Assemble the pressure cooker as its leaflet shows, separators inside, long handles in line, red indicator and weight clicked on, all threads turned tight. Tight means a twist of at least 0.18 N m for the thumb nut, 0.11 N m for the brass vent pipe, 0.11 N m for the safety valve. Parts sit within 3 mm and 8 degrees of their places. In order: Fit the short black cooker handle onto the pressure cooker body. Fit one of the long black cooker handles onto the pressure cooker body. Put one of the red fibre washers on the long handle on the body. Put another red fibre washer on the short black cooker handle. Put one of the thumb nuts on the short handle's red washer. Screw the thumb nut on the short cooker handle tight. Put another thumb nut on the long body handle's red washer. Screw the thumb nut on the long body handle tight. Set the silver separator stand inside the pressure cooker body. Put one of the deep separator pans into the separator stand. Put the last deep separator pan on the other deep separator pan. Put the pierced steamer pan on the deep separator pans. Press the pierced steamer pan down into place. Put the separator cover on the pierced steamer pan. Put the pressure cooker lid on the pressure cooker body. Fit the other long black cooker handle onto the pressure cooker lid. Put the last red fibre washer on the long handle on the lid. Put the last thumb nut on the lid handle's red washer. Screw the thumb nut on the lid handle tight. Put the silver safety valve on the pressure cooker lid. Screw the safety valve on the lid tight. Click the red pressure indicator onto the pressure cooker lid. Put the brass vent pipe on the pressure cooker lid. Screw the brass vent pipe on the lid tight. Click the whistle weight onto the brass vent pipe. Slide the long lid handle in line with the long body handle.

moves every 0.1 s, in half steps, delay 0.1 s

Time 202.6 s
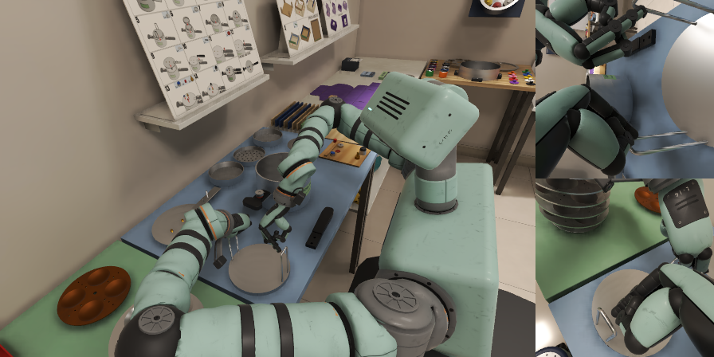C535 R497649383524587457405530506000t517537568i514541605m505537563e544596466 L468649399473584548417505444000t518463567i515460604m505463563e460595297

R515508492 L492508506
R514502494 L490500508
R512496495 L495496505
R507492498 L499492502
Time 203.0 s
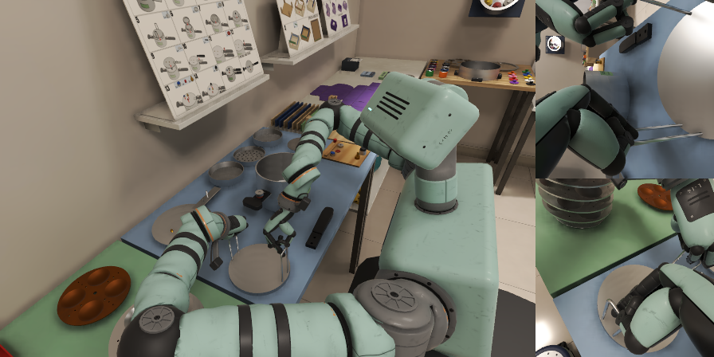C535 R500650382524587457405529506000t517537568i514541605m505537563e544596466 L466650401473584548417505444000t518463567i515460604m505463563e460596298

R502492499 L500490500
R502492499 L501490498
L501490498i500499500
R502492501i500499500 L502490499
